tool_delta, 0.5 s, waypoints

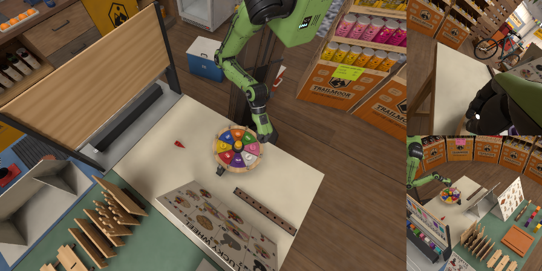R 222 778 386, -5 99 -12, 34 -10 -94, 2, tips 15 39 124, 23 54 125, 6 58 125, -10 43 56. Base. Camera 849, -6 89 46, 100 6 0

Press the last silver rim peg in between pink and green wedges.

R501498513501500500498t501516494i499494498m500489495r500500500
